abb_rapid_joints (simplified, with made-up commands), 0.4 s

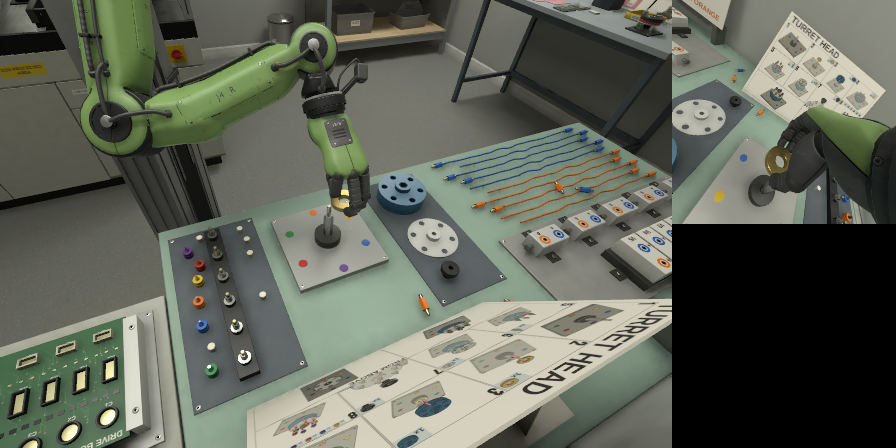R joints -5 35 123 -104 73, 396 -379 982, 1 0 -100, 43 -90 0, 41, tips 15 17 124, 24 73 125, 6 73 125, -10 42 56. Torso joints 830. Base. Camera 364 -789 1365, 3 67 -74, 100 1 5
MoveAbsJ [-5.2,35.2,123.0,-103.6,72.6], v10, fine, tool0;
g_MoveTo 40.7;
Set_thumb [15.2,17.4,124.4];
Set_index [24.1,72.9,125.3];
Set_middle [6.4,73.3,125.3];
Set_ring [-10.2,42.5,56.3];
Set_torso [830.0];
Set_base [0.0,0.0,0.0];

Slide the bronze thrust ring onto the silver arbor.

MoveAbsJ [-9.8,36.4,126.3,-104.2,76.5], v80, fine, tool0;
g_MoveTo 25.9;
Set_thumb [16.2,35.4,121.2];
Set_index [22.9,63.9,123.4];
Set_middle [6.2,64.1,122.1];
Set_ring [-10.2,42.5,56.2];
